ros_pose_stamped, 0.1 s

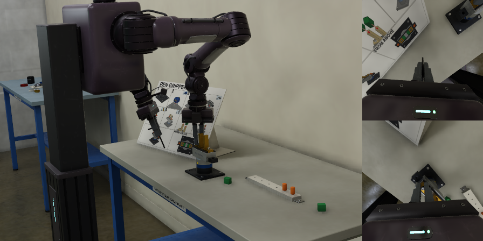R 380 18 113, -1 0 -100, 79 -61 -1, 9. L 320 235 110, 25 -23 -94, -65 -76 1, 5. Base. Camera -551 -1636 621, 45 86 -22, 88 -47 -5
right_pose: {position: {x: 0.3800, y: 0.0177, z: 0.1134}, orientation: {x: -0.897, y: -0.443, z: 0.004, w: 0.001}}
right_gripper: {position: 0.0085}
left_pose: {position: {x: 0.3205, y: 0.2353, z: 0.1099}, orientation: {x: 0.923, y: -0.342, z: 0.162, w: 0.065}}
left_gripper: {position: 0.0046}
base: {forward: 0.0000, left: 0.0000, turn_left: 0.000}

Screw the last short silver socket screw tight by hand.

right_pose: {position: {x: 0.3806, y: 0.0178, z: 0.1138}, orientation: {x: -0.897, y: -0.443, z: 0.002, w: -0.002}}
right_gripper: {position: 0.0225}
left_pose: {position: {x: 0.3206, y: 0.2352, z: 0.1098}, orientation: {x: 0.923, y: -0.343, z: 0.162, w: 0.065}}
left_gripper: {position: 0.0003}
base: {forward: -0.0001, left: -0.0001, turn_left: 0.000}
